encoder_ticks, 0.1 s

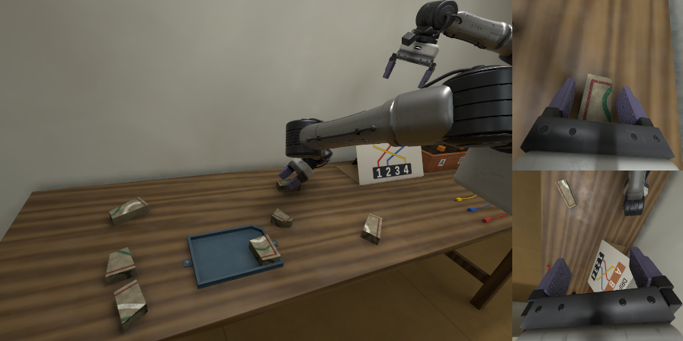R joints 107 18 -84 102 -72 89 -42, 445 23 467, 2 15 -99, 79 60 11, 94. L joints 61 25 -93 65 -137 104 144, 560 298 39, -8 73 -68, 99 11 0, 68. Torso joints 465. Base. Camera -257 651 536, 85 -23 -47, -21 -97 10
3269,2255,1092,3206,1231,3057,1571,94,2737,2327,995,2793,485,3237,3691,68,465,0,0,2048

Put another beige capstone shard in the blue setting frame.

3270,2254,1092,3206,1231,3057,1571,94,2738,2327,995,2793,485,3237,3691,28,465,0,0,2048
